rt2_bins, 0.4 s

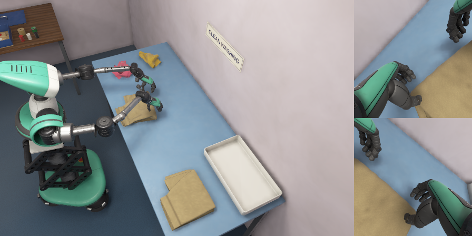R 706 -56 874, -10 6 -99, 99 7 -10, 45, tips 14 17 124, 21 76 125, 4 76 125, -13 77 122, -28 79 110. L 729 131 871, -12 -4 -99, -96 27 10, 44, tips 14 -17 124, 21 -76 125, 4 -76 126, -13 -76 121, -27 -79 110. Base. Camera 333 -1276 2320, 26 58 -77, 92 -39 2

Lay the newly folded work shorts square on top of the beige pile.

0 130 128 110 129 130 128 136 128 128 128 128 128 128 128 128 128 128 128 128 128 128 128 129 126 111 129 130 128 138 128 128 128 128 128 128 128 128 128 128 128 128 128 128 128 128 128 128
